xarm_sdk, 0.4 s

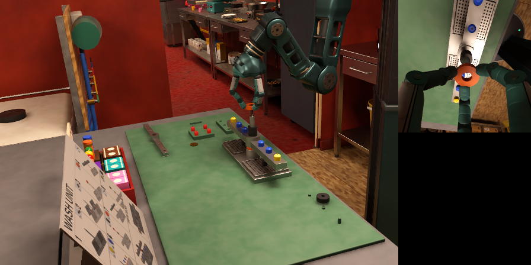R 332 171 1086, 1 0 -100, -98 -18 -1, 32, tips 0 -22 152, 25 14 152, -19 11 152. Base. Camera 184 1394 1487, 24 -90 -37, -97 -22 -9
arm.set_servo_cartesian([332.1, 171.3, 1086.0, -179.6, 0.1, -79.7])
arm.set_gripper_position(181)
arm.move_thumb(0.0, -21.8, 151.8)
arm.move_index(24.5, 14.2, 152.3)
arm.move_middle(-19.1, 11.1, 152.0)
base.move(0.0, 0.0, 0.0)

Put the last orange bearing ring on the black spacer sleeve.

arm.set_servo_cartesian([332.0, 171.3, 1065.8, -179.7, 0.2, -79.9])
arm.set_gripper_position(98)
arm.move_thumb(0.0, -12.6, 148.0)
arm.move_index(9.8, 5.6, 146.4)
arm.move_middle(-5.9, 3.8, 145.9)
